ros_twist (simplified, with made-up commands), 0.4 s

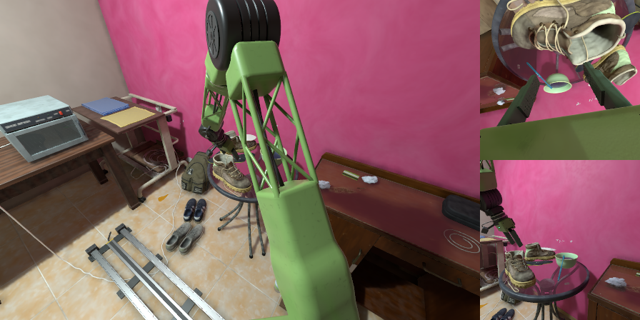R 858 151 211, 35 -34 -87, 70 71 0, 82. Base. Camera 27 186 793, 80 -8 -60, -10 -99 0

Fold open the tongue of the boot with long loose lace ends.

twist: {linear: {x: 0.012, y: -0.003, z: -0.089}, angular: {x: 0.00, y: 0.00, z: -0.02}}
gripper: {position: 0.082}
cmd_vel: {linear: {x: 0.000, y: 0.000}, angular: {z: 0.000}}
